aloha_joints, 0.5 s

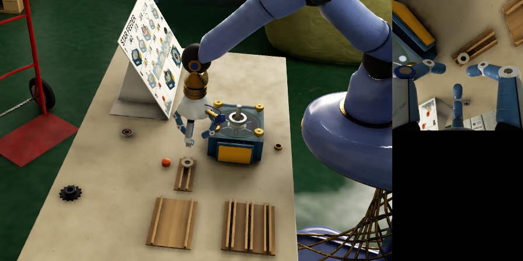R joints -41 43 -21 97 20 44 -24, 502 212 96, 0 -1 -100, 82 58 -1, 40, tips 0 -32 135, 22 13 132, -23 14 131. Torso joints 591. Base. Camera 187 1270 980, 22 -76 -61, -95 -31 4
[-0.714, 0.744, -0.363, 1.694, 0.345, 0.772, -0.426, 0.28, 0.000, -0.032, 0.135, 0.022, 0.013, 0.132, -0.023, 0.014, 0.131, 0.591, 0.000, 0.000, 0.000]

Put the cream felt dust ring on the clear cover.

[-0.660, 0.865, -0.279, 1.640, 0.344, 0.684, -0.546, 0.30, 0.000, -0.030, 0.133, 0.025, 0.014, 0.133, -0.025, 0.014, 0.133, 0.591, 0.000, 0.000, 0.000]
